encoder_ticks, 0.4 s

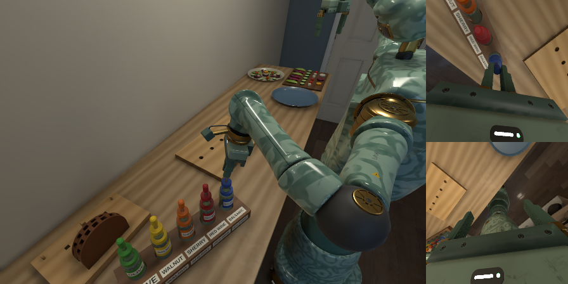R joints 164 57 -115 107 -105 148 -155, 310 -302 461, 0 0 -100, -56 -83 0, 110. L joints 99 91 -85 126 -134 114 33, 359 437 208, 18 12 -98, 59 -81 0, 15. Torso joints 386. Base. Camera 131 814 653, 47 -64 -61, -82 -58 -2
3913,2699,738,3268,852,3726,287,110,3178,3084,1081,3487,524,3350,2424,15,386,0,0,2048

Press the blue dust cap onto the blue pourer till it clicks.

3913,2699,738,3268,852,3726,287,110,3161,3088,1069,3492,525,3315,2445,0,386,0,0,2048
